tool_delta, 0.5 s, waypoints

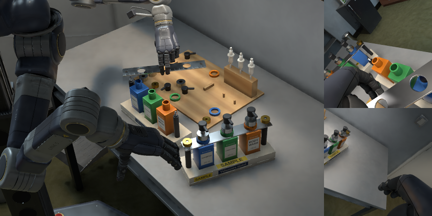R -90 776 763, 0 100 0, 92 0 38, 96, tips 15 -12 123, 21 106 124, 4 106 125, -13 107 122, -28 104 102. L -64 975 1429, 0 100 -1, -11 1 99, 37, tips 15 -20 124, 23 -72 126, 6 -73 125, -10 -42 56, -22 -41 51. Base. Camera 1160, -5 63 78, 100 7 0

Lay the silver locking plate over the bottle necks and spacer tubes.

R500500500t500500500 L532451498500501571485t502487498i499507499m500506499r500500500l501501501 B500500500
